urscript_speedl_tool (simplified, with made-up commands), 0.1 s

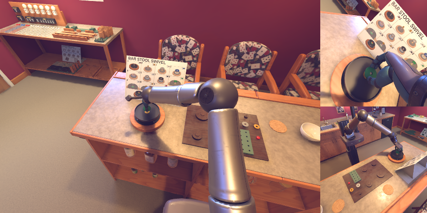R -83 666 621, -2 100 2, -15 -3 99, 30, tips 15 23 124, 23 67 125, 7 70 125, -10 43 56, -22 42 51. Base. Camera 774, 0 73 68, 100 0 0

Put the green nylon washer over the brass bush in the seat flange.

speedl(in_tool([0.004, -0.007, 0.003, 0.00, 0.00, 0.00]), a=5)
rq_move(214)
set_thumb([0.000, 0.000, 0.000])
set_index([0.000, 0.000, 0.000])
set_middle([0.000, 0.000, 0.000])
set_ring([0.000, 0.000, 0.000])
set_little([0.000, 0.000, 0.000])
set_base([0.000, 0.000, 0.00])
